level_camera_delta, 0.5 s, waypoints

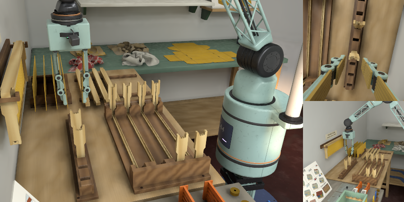R -238 414 907, 1 100 1, -95 1 -31, 47. Base. Camera 621, 2 42 91, 100 -4 0

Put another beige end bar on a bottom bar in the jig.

R500548499498500501500 B500500500
